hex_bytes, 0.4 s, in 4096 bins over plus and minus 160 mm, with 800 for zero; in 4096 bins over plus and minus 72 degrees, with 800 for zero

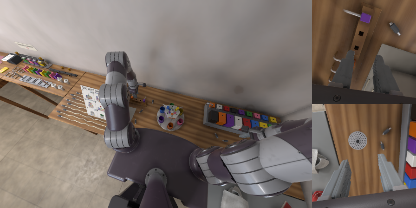R 478 593 97, 0 100 0, 21 0 98, 48. L -176 768 523, 0 100 0, -15 0 -99, 35. Base. Camera 921, 0 87 49, 100 0 0

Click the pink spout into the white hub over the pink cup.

8008008008008008007C45CA74686C7FF80144DA15800800800
